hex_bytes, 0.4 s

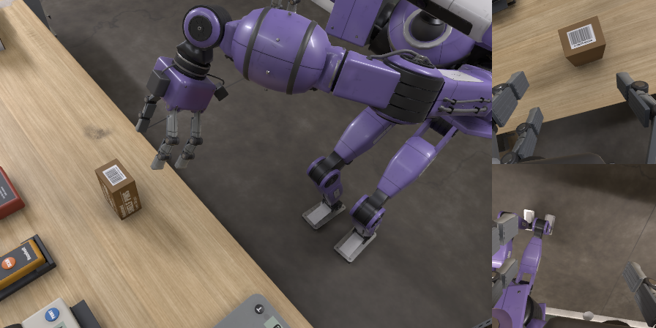R 72 507 843, 0 100 0, -65 0 76, 128. L -129 612 496, -39 85 -35, -58 7 81, 104. Camera 781, 6 80 60, 100 -8 0

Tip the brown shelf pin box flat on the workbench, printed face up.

8008018008008008000018BA9359148078EC844300
